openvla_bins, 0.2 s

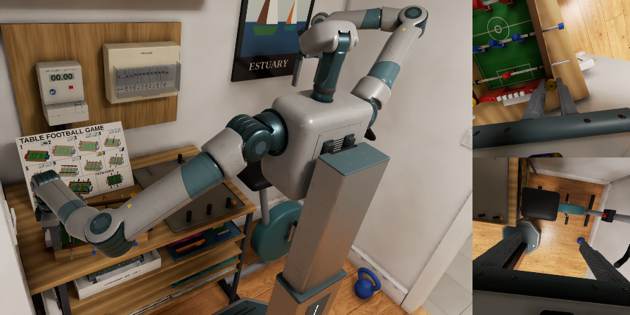R 311 -340 1596, -14 84 53, 81 -21 54, 128. L -611 294 1217, -13 83 54, 33 55 -77, 24. Base. Camera 1903, 14 -83 -53

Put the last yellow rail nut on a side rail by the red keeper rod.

128 128 128 128 128 128 255 128 128 128 116 197 173 0 128 128 128
